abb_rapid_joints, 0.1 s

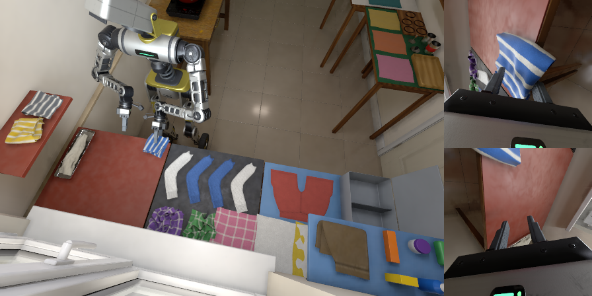R joints 8 36 -54 133 -13 -84 -53, 372 -130 898, 72 0 -69, 62 43 65, 39. L joints 42 19 -109 105 -15 -93 20, 355 38 794, 79 5 -62, -62 -4 -79, 54. Torso joints 475. Base. Camera 867 557 1980, -43 -9 -90, -25 97 2
T_ROB_R: MoveAbsJ [7.8,35.9,-53.6,133.3,-13.2,-84.1,-53.4], vmax, fine, tool0;
T_ROB_R: g_MoveTo 38.8;
T_ROB_L: MoveAbsJ [41.8,18.7,-108.8,105.0,-14.6,-92.9,20.5], vmax, fine, tool0;
T_ROB_L: g_MoveTo 53.6;
Set_torso [474.6];
Set_base [0.0,0.0,0.0];

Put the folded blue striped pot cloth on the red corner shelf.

T_ROB_L: MoveAbsJ [41.6,18.7,-108.9,105.4,-14.8,-93.4,20.4], vmax, fine, tool0;
T_ROB_L: g_MoveTo 44.6;
Set_base [0.1,0.0,0.0];
